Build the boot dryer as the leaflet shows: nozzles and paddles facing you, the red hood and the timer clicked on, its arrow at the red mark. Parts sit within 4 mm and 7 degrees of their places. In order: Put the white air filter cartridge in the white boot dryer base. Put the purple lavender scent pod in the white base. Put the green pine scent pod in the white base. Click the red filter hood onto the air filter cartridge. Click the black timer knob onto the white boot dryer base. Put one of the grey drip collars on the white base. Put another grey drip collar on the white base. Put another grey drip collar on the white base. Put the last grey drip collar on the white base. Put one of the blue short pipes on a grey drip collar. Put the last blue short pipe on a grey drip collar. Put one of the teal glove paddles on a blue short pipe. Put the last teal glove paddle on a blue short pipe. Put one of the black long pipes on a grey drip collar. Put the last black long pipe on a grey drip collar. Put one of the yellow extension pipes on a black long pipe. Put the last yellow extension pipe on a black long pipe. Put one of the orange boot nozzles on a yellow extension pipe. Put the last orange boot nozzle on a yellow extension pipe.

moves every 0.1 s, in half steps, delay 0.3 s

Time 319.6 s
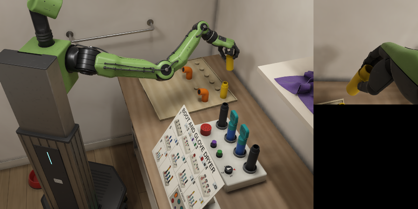C542 R592728593532595499592469475029t515524624i524569625m507567625r489542556e506719551

R503486488501502498500
hold
R498500499
hold
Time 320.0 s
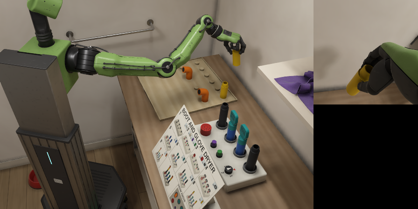C542 R596716584535594499589467469029t515524624i524569625m507567625r489542556e507713548

B500500497
B500500487
B500500472
R501500496500500500500 B500500457
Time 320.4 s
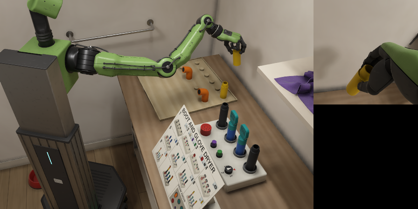C542 R596716584535594499589466469029t515524624i524569625m507567625r489542556e508713548

B500500446
R501498494 B500500437
B500500431
B500500429
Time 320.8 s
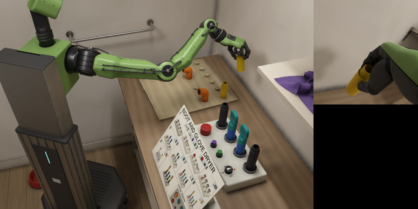C542 R600716568535594496586466462029t515524624i524569625m507567625r489542556e508713538

B500500429
B500500432
B500500438
B500500447
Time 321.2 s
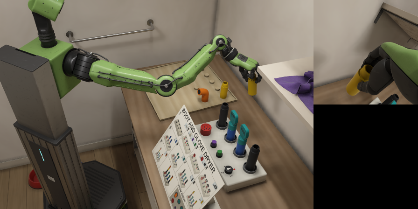C542 R603716521533594489577466445029t515524624i524569625m507567625r489542556e507713511

B500500459
R499500504 B500500472
B500500487
R499500506
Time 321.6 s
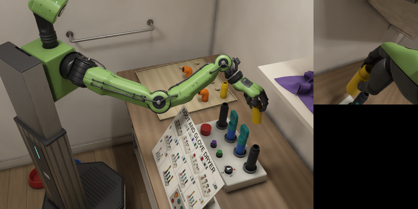C542 R597716479531594483565466432029t515524624i524569625m507567625r489542556e501713488

hold
hold
hold
hold
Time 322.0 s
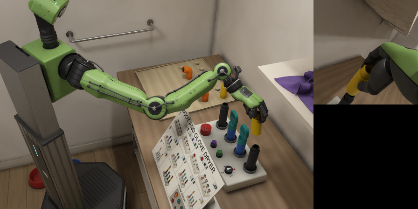C542 R594716468530594482561466428029t515524624i524569625m507567625r489542556e499713481

R505508478503502505500
R511518458508504508500
R512526454513504511500
R510534463513502513500t505541483i497480493m499482493r500501499
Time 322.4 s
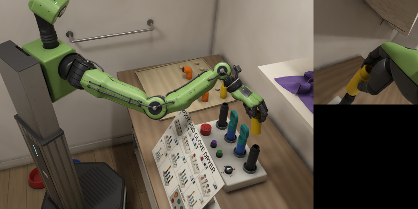C542 R594716468530594482561466428029t515524624i524569625m507567625r489542556e499713481

R507534480511500510500
R504530493508500506500
R502516500
R500504500
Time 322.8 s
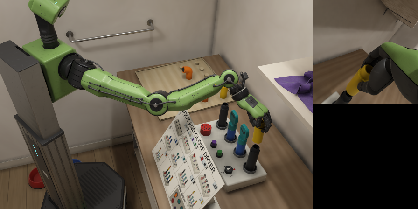C542 R596722460522597489562478425029t515524624i524569625m507568625r489542556e501709484

hold
hold
hold
hold
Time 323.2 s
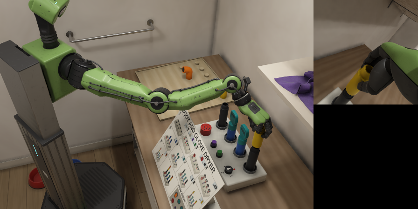C542 R596726459519598493563483424029t515524624i524569625m507568625r489543555e501708485

R500504500499498502500
R502510500
R502512501
R500512500
R498512500500502500500
R498512500500502500500
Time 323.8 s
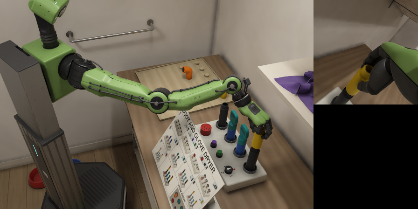C542 R596728459518598492564483425029t515524624i524569625m507568625r489543555e501708485

R499516502500504500500
R498524500500504500500
R500532502500504502500
R502538501500504502500
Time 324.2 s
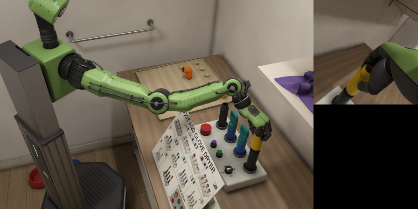C542 R596730459518598492563483424029t515524624i524569625m507568625r489543555e501709485

R502542500500504502500
R504544499501504504500
R504544499501504504500
R502546500i497480494m499480491
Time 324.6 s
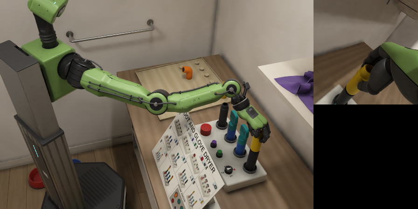C542 R596733459518598491560482422029t515524624i524569625m507568625r489543555e501710485

R504544501499502504500
R506530501
R506500501499498502500
R506480501500494502500
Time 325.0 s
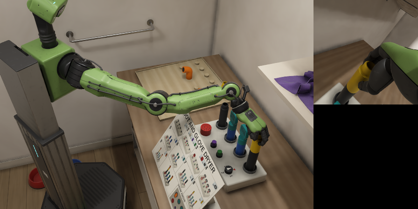C542 R595737459518598491558482421028t515526624i524571625m506567625r489543555e501712486

R506478501
R498480500
hold
hold
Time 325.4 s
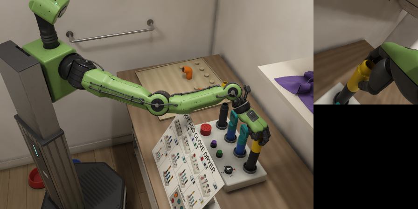C542 R597737459516598492560484422027t515526624i524571626m506566624r489543555e501711486

R498492500
hold
R496500501501504498500t506543478i497475491m499479490
R494512499502514493500t506545477
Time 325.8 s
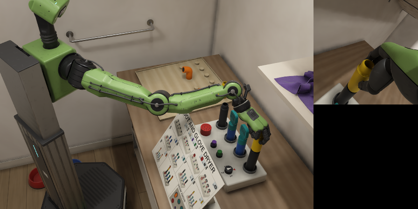C542 R597735459517598492560483422027t515526624i524571626m506566624r489543555e501711486

R491526498506522490500i496474491m500478490
R493538498508524490500i494473490m501480490
R498546499507520494500t508543478
R500552500504512499500t509542478
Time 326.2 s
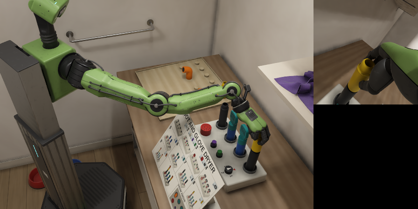C542 R596736458520598492554482418025t513528623i527571626m505565624r489543555e500712485

R502536501t504522487i498484494m498486495
Rt503520488
R499494506t498484510i502510504m500506507r501497511
R501470504500496500500t498485509m501507507
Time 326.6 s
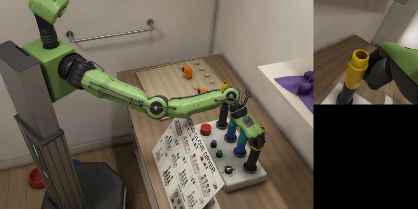C542 R595743457523597493543483411000t517552615i522557622m507553619r489543555e499715484

R500462502t498488508i502508502m501505506
R499476504500496500500t499494504i501503500m501500502
Rt501500500i500495499m500499499
Rt503521490i498484496m499489494r500500498
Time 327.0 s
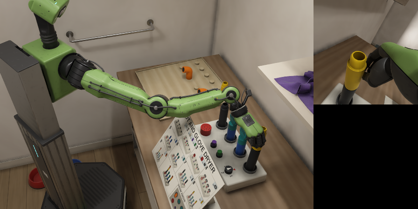C542 R595740457524597493544483412000t516546621i523566626m506552624r490540565e499715484

Rt506536477i497477491m498481488r500500497
R500500500500500500500t500495502i501499501m500501501r500500501
R496500501t498477504i501507501m501517502r500500502
R492500500499502502500t498467504i501515501m500525503e499502496
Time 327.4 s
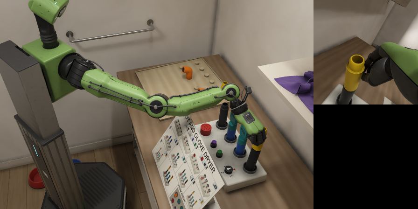C542 R595738458523597493545483412000t516549621i523558624m506551624r490540565e500714484

R494500499t498463503i500522501m500526503
Rt500475500i500518501m500521501
Rt500488500i499509500
hold
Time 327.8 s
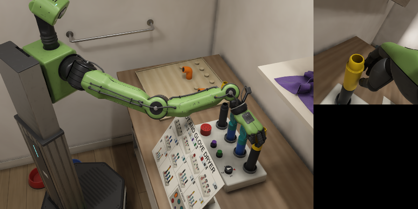C542 R594738458522597493544483412026t515527624i524570625m506566625r490540566e500715484

hold
hold
R498498500500500500500
hold
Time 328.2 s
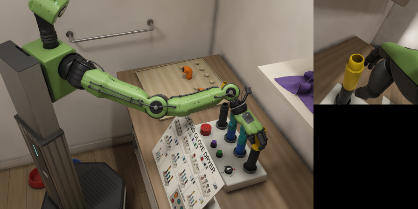C542 R594738458522597492544483412058t515510624i523583626m506583626r490540566e500714484

R498496500t500501500
R500480500498496500500
R500464500497492503500
R500460502497488503500
R503466503497486503500
R505476505497486503500
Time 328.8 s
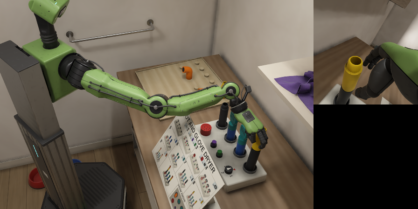C542 R594735458522597492546482413057t515511624i523583626m506583626r490540566e500714484

R508486506497486503500
R510492508497486503500
R511494510497486503500
R511496512497486503500
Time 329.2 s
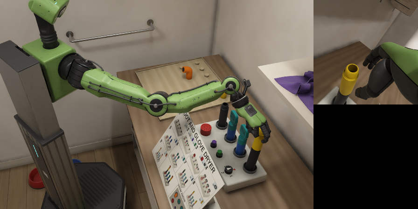C542 R595729458520598492555482419057t515511624i523583626m506583626r490540566e500711484

R511498510497486503500
R511498510497486503500
R511498510497484503500
R511498510497486503500
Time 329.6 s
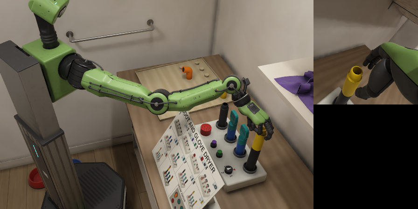C542 R597728460519598491564481426057t515511624i523583626m506583626r490540566e501709485

R511500510497486503500
R508500508497488503500
R508500506498492500500
R505498505500496500500
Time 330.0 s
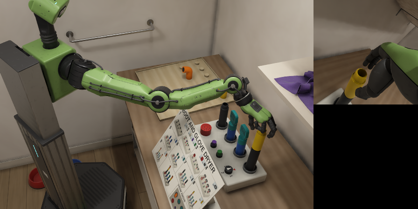C542 R599728462517598491572481434057t515511624i523583626m506583626r490540566e502708487

hold
hold
Rt500505500i500496500m500495500
hold
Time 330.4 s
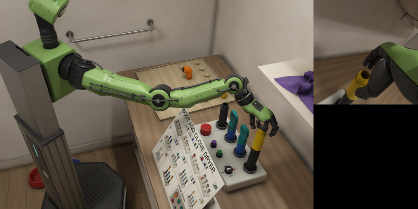C542 R601728463517598491576481438057t515511624i523583626m506583626r490540566e503707489

Rt500505500i500496500m500494500
Rt500504500i500495500m500494500
Rt500504500i500495500m500494500
Rt500504500i500495500m500494500
Rt500504500i500494500m500494500
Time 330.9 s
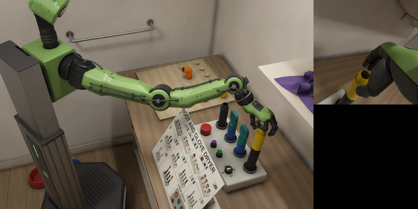C542 R601728463517598491576481438048t515515624i523579626m506578626r490540566e503707489

Rt500504500i500494500m500494500
Rt500504500i500494500m500494500
Rt500504500i500494500m500494500
R500500500t500505500i500494500m500494500
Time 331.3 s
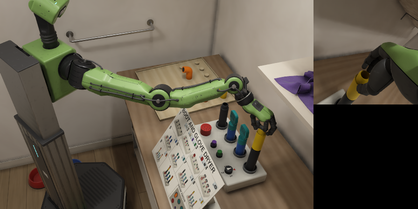C542 R601728463517598491576481438036t515520624i523572626m506570626r490540566e503707489

Rt500505500i500494500m500499500
Rt500502499i500498499m500498498
Rt500507498i500496498m500495497r500500498
Rt500512497i499494498m500493497r500500497
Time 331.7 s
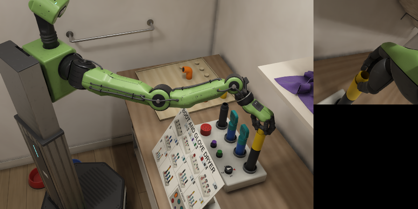C542 R601728463517598491576481438025t515524625i523565626m506564626r490540566e503707489

Rt500510498i499496499m500495499r500500497
Rr500500497
Ri499496499r500500497
Rt501510498i500495499m500495498r500500497
hold
Rr500501497
